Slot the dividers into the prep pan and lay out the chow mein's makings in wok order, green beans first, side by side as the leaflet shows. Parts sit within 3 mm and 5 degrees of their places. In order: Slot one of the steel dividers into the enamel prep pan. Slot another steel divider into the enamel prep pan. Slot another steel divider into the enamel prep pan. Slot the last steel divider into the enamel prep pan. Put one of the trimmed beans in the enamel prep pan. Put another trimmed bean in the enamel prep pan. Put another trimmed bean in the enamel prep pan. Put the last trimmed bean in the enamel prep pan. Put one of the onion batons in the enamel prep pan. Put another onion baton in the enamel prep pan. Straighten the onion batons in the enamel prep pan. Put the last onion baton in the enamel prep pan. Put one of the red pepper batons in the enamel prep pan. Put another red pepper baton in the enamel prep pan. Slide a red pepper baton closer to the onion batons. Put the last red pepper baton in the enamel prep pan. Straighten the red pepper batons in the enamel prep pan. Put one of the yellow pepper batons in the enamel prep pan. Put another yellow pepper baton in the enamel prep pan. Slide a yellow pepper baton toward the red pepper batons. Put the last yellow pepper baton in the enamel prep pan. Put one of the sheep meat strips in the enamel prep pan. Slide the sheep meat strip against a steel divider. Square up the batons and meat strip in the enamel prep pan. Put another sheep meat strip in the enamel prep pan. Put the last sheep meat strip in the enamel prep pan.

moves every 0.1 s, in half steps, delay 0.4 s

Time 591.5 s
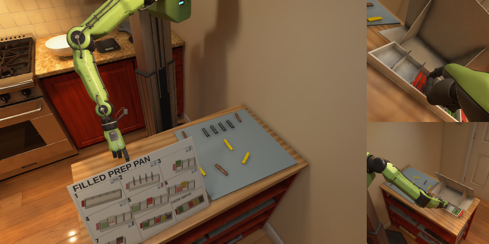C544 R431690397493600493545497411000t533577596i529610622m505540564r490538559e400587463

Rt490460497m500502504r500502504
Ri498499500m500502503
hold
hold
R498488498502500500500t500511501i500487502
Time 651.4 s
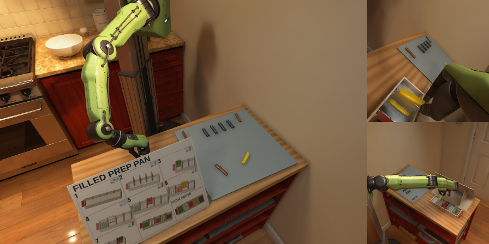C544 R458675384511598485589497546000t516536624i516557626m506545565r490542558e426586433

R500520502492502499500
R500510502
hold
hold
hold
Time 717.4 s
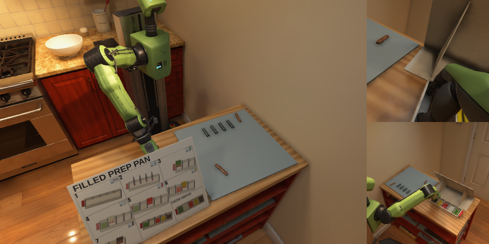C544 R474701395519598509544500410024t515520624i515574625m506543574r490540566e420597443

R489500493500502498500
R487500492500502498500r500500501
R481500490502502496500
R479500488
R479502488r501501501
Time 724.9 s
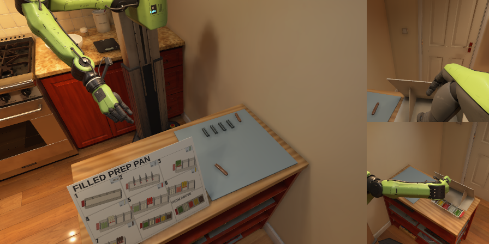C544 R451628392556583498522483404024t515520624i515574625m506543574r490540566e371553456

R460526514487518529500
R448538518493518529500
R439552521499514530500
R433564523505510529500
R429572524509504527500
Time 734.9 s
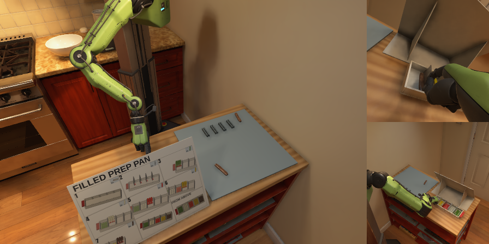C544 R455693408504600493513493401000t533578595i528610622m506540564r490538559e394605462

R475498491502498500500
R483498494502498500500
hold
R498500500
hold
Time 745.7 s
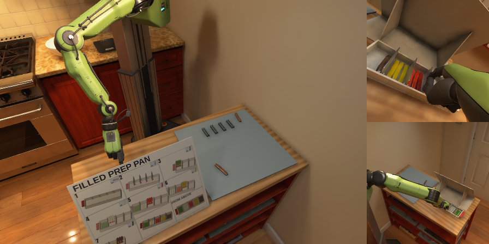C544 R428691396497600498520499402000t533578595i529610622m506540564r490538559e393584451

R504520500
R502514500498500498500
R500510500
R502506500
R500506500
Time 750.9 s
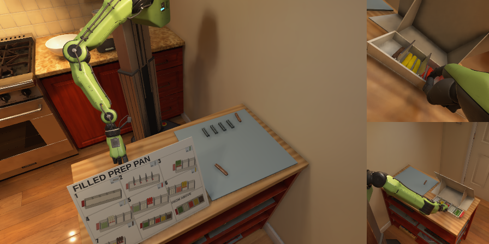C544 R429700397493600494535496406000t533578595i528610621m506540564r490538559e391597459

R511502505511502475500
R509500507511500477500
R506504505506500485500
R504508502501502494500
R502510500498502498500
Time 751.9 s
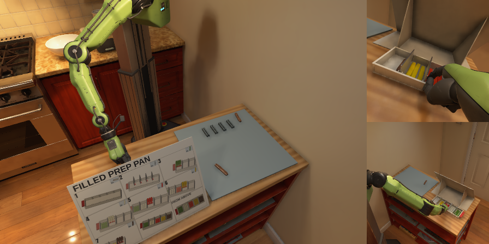C544 R434702399522597504532497405000t533578595i528610621m506540564r490538559e392602462

hold
hold
hold
R500502502i499500501
hold
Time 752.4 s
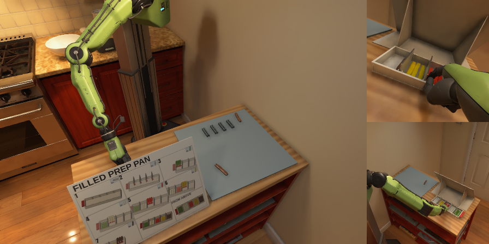C544 R434703399523597503532496405000t533578595i529610621m506540564r490538559e392603462

Ri499499501
Ri499499500
Ri499500500
Ri499499500
R496500502i499497501
R494500501500498500500i499497501
R492500501500496500500i498496502
R492500501
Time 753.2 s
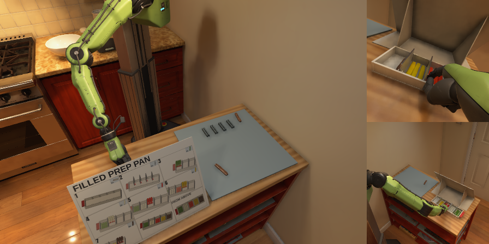C544 R434703399523597503532495405000t533578595i529612621m506540564r490538559e392603462

R494500503500498502500i498495502
R496500504i498497501
hold
Ri498496501
R498496504i498495502
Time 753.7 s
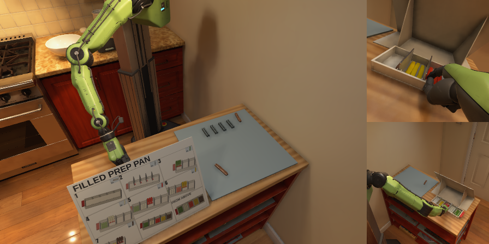C544 R433703398523597503535495406000t533578595i529611621m506540564r490538559e393603463

R498492504504500500500
R496484502504500502500i498495502
R496476500506498505500
R496460496507494507500i500500499
R496450496509492511500i501503499
R500450496508490521500i502504499
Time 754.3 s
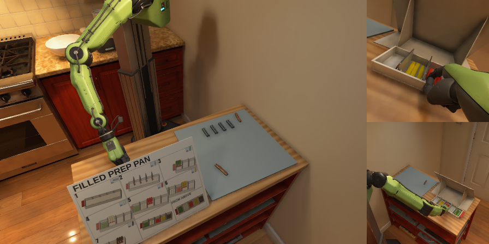C544 R433702398522597504535496406000t533578595i528607623m506540564r490538559e392601461

R502456496507490527500
R491470491501496526500
R474486485495506524500
R456494479490518517500
R448498478489522511500
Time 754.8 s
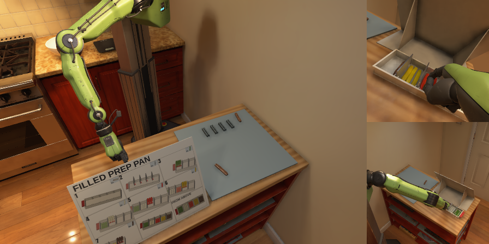C544 R431691397509599511541506409000t533578595i528610622m506540564r490538559e393585452

R452500483489520507500
R461500486491518505500
R471498489493514505500
R481498494496508504500
R492500497498504502500
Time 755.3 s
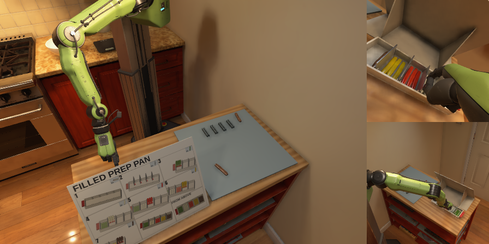C544 R420688392493600505527506404000t533578595i529610622m506540564r490538559e397576445

R498500500
hold
hold
R498504500498500498500
R494512497497500494500
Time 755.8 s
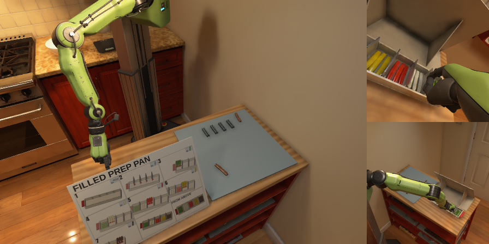C544 R415688390491600501519503402000t533578595i529610622m506540564r490538559e397576446

R492526499497502490500
R494538503496502485500
R500544504495502487500
R504540502495502489500
R504530502497502494500
R502520502498500496500
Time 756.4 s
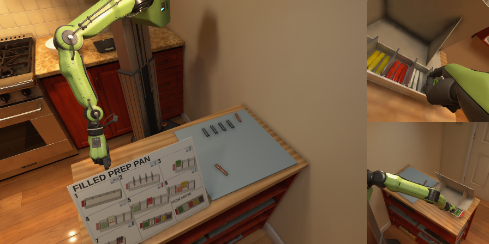C544 R414692390497600500519500402000t533578595i529610622m506540564r490538559e392586453

R502514500
R502510500498500498500
R500508500
R500504500i500501499
hold
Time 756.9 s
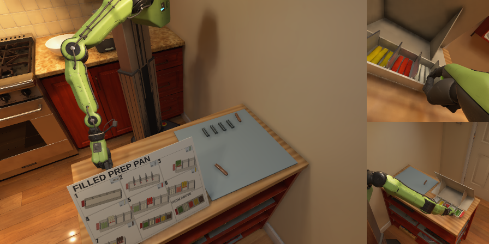C544 R415701390504600497518496402000t533578595i529610622m506540564r490538559e391598460

R500502502
Ri500499500
hold
R500500502500502500500i499498501
R498500502500504500500
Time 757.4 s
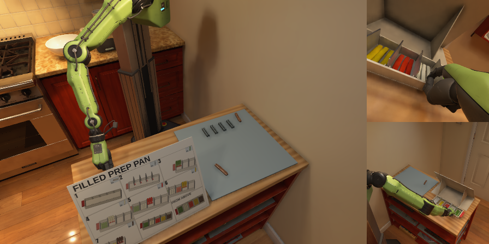C544 R415702390505600496518495402000t533578595i529611621m506540564r490538559e392600461

R498500502500506500500
R498500504500506500500i499498501
R500500504500506500500
hold
R498500504
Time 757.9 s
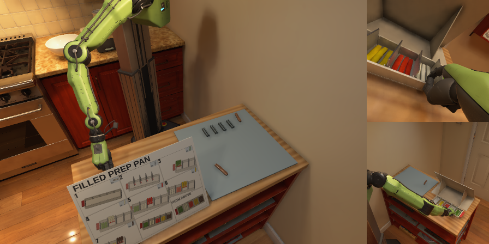C544 R415702390505600496515495401000t533578595i529611621m506540564r490538559e392600461

Ri499498501
hold
R498498504i499497501
R498496504502500500500
R498490504502500502500
R500486504502498502500
R506488503502490504500i500501500
R508494503499480506500
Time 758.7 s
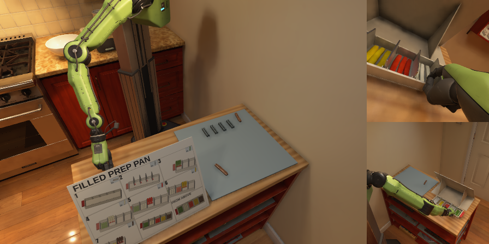C544 R415702390505600496512495401000t533578595i529610621m506540564r490538559e392600460

R508498501499476508500i501502499
R508498499497478508500
R506502501
R502508500498496500500
R500510502
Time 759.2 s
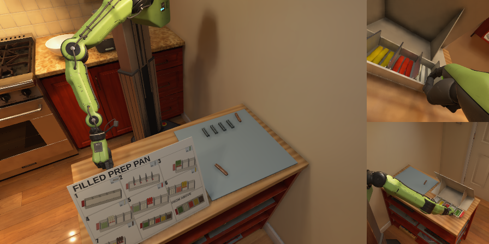C544 R416700391502600497522496403000t533578595i528609622m506540564r490538559e391596459

R500508502
R500506500
hold
R500502500500502500500
hold
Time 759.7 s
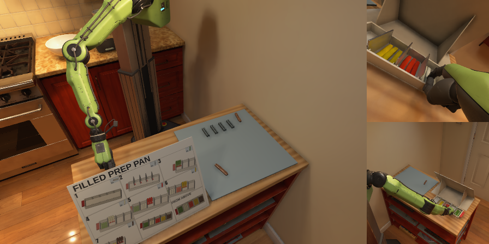C544 R417701391500600495530496405000t533578595i529610621m506540564r490538559e392599460

Ri500499501
hold
hold
hold
R496502504i499499500
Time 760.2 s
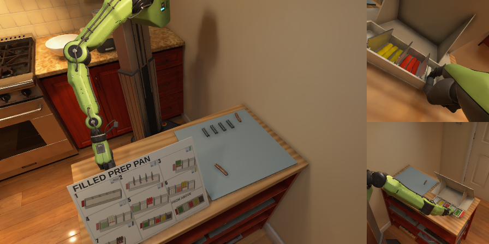C544 R417702390500600494530495405000t533578595i529610621m506540564r490538559e392600460

hold
R493500505
R495500506502500500500
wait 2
Ri499498501
R498498504
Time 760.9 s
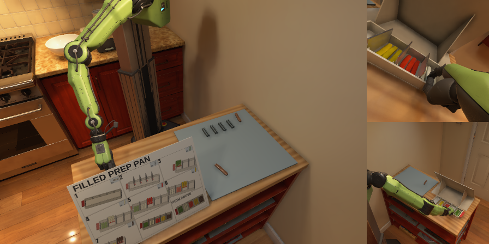C544 R416702390500600495530495405000t533578595i529611621m506540564r490538559e392600460

R498494504i499497501
R496488504502500502500
R498486502504498500500i500498501
R506492503505494491500i501500500
R509500505506492483500i501501500
R511504507504490478500
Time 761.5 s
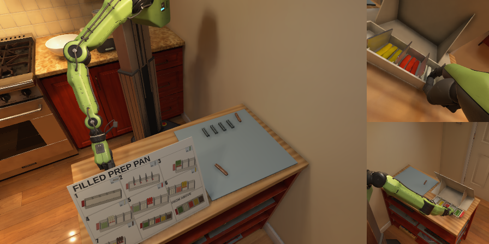C544 R416701390500600495530496405000t533578595i528609621m506540564r490538559e392598460

R509504509504490478500
R507506507502494486500i500501500
R504510504
R502510502498502498500
R500506500498502500500
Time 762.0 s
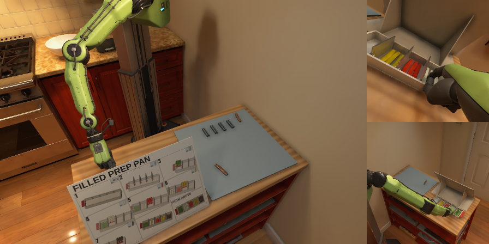C544 R418701392513599500536495407000t533578595i529609622m506540564r490538559e392600460

R500504500
R500504500i500501499
R500504500
hold
Ri499498500
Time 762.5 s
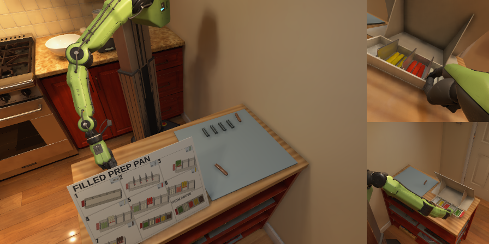C544 R419702392517599500536493407000t533578595i529610622m506540564r490538559e393603462

hold
Ri499497501
R498500502
R496500502
R494500503
Ri499497502
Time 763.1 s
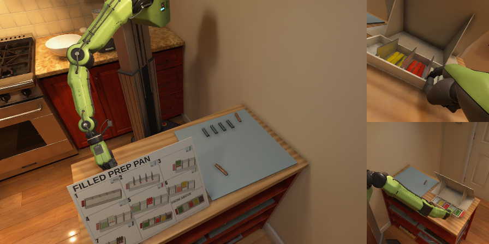C544 R419703392517598499536493407000t533578595i529611620m506540564r490538559e393604462

hold
R498500502i499496502
hold
hold
R500498502
R498494502502500500500
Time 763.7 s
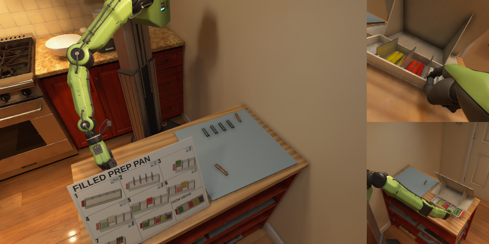C544 R419703392517598499536492407000t533578595i529610621m506540564r490538559e393604462

R498486502504498500500
R498478502506498499500
R498464498511496495500i500500499
R496454496513496493500i500502499
R487454489515498492500
R476458481513504489500
R461474473505514494500
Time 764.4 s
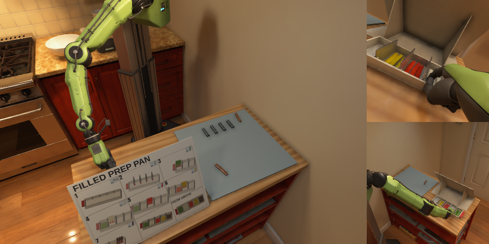C544 R418699392518598503537496407000t533578595i528607622m506540564r490538559e392598459

R449492470498522504500
R447500472495524506500
R451498472493524505500
R458498477495520506500
R466500484495516506500
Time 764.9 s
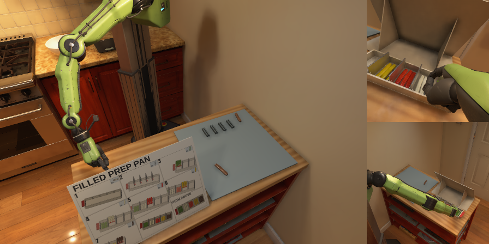C544 R411690387524597510532502405000t533578595i528610621m506540564r490538559e392592455

R475500489496512504500
R483500492498508502500
hold
R498500500
hold
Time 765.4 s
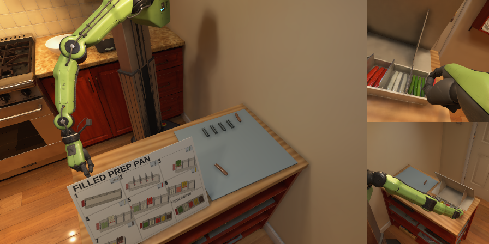C544 R399690381521598501514498401000t533578595i528610621m506540564r490538559e392594456

hold
R508498499500500502500
R516498498499500506500
R524496499501502510500
R534496502500502514500
R545498509500502518500
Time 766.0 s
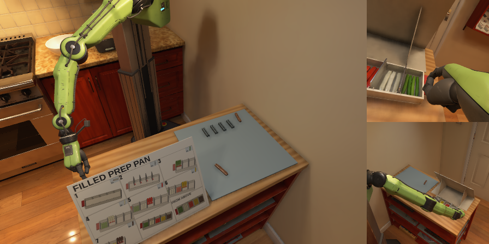C544 R398690380520598500511498401000t533578595i528610621m506540564r490538559e392594456

R554498522500502520500
R556498538500502520500
R549502548500500518500
R530520540497500506500
R514540522497502492500
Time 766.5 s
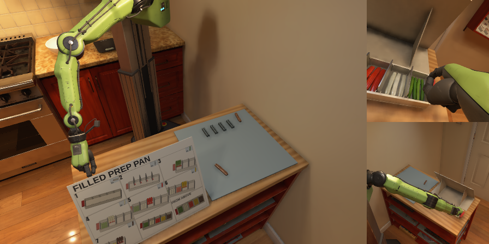C544 R406689381508600500510499400000t533578595i528610621m506540564r490538559e393585451

R503546510497502488500
R502542504497502490500
R502532502499500494500
R504520502498500496500
R502514500
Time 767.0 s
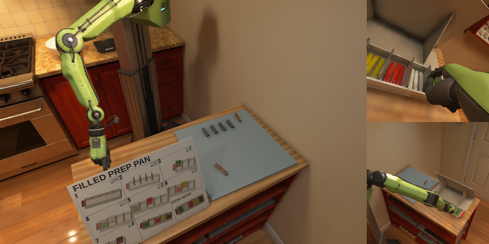C544 R415693390501600498509498400000t533578595i528610621m506540564r490538559e391587453

R502510500
R500508500
R500506500500500498500i501500500
hold
hold
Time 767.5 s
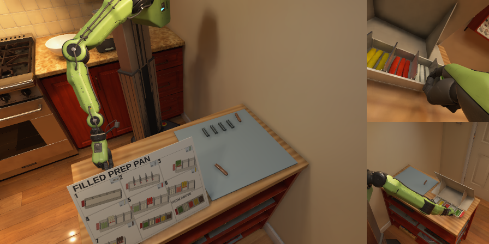C544 R416702391507600496508496400000t533578595i528610621m506540564r490538559e392599460

hold
hold
R500500504
hold
R502500504i499498501
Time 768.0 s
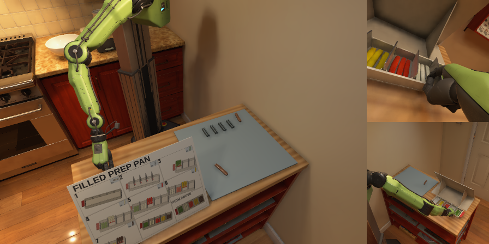C544 R416702390508600496508495400000t533578595i529611621m506540564r490538559e392601461

hold
R500500504
hold
hold
hold
hold
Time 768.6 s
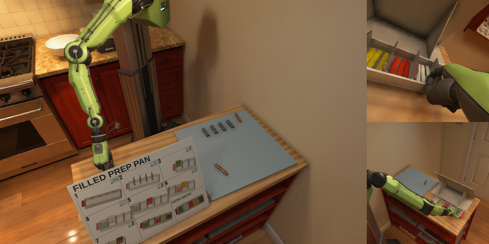C544 R416702390508600495508495400000t533578595i528610621m506540564r490538559e392601461

R499496506
R498486504502500502500
R496478502502500504500
R498466502503500506500
R500456502503498508500i500501500
R502456502503498510500
R502464502503498510500
R504474502503498510500
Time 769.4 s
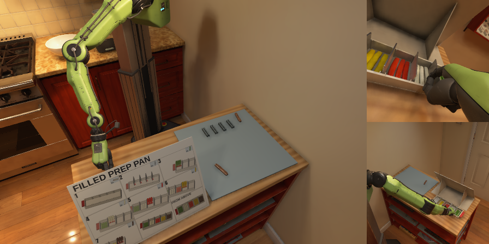C544 R416699390506600496508496400000t533578595i528609622m506540564r490538559e391594458

R504482502
R502492502502500504500
R500496502500500502500
hold
hold
